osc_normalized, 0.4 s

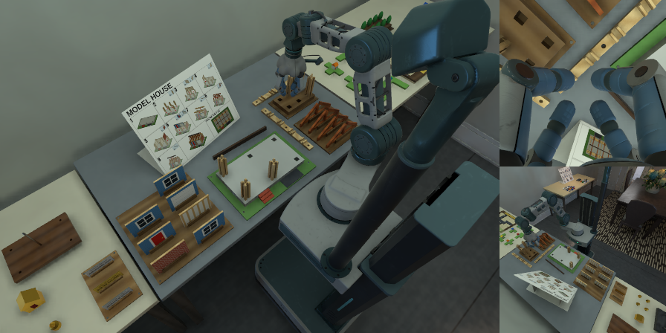R 507 -187 985, -1 1 -100, -1 100 1, 31, tips 0 -25 157, 25 0 157, 0 25 157, -25 0 157. Base. Camera -113 533 1819, 43 -36 -82, -64 -76 0

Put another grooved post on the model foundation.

[0.369, -0.470, -0.022, 0.000, 0.000, 0.000, 0.62, 0.000, 0.000, 0.000, 0.000, 0.000, 0.000, 0.000, 0.000, 0.000, 0.000, 0.000, 0.000, 0.000, 0.000, 0.000]
